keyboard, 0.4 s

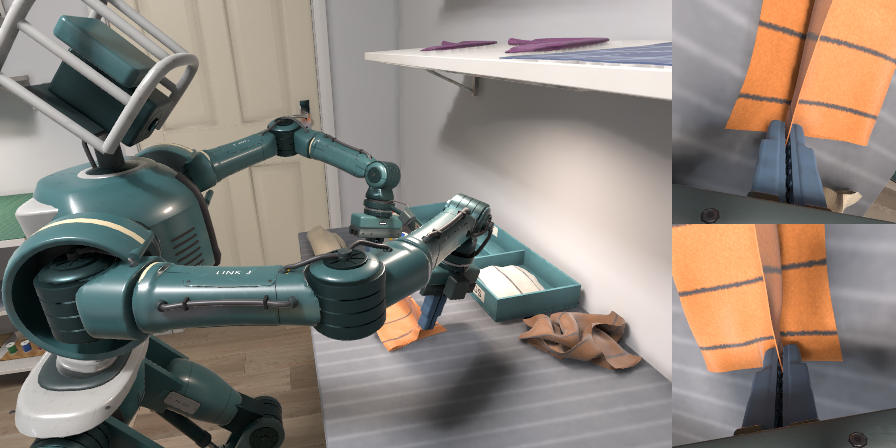R 130 471 643, -29 96 0, 87 26 42, 2. L 45 473 858, -18 96 -23, -87 -27 -42, 2. Base. Camera 498, -3 39 92, 100 7 0

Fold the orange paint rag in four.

R> f3 w1 x2 L> d1 f3 x2
